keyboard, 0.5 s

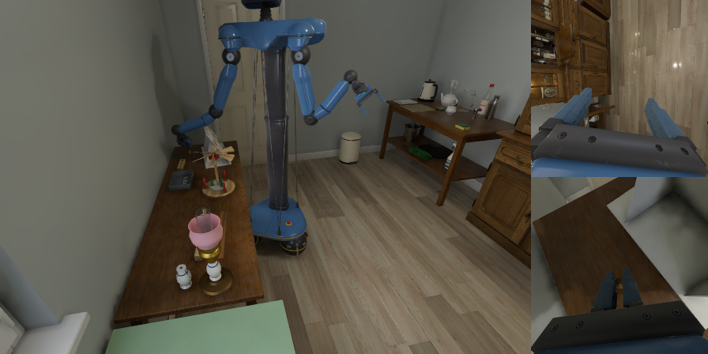R -632 807 1884, 10 85 52, 99 -2 -16, 16. L 602 439 1487, 65 73 -21, -74 67 8, 94. Base. Camera 1668, -2 50 86, 100 5 0

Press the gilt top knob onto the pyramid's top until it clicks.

R> d8 r80 s76 k1 q13 l3 x16
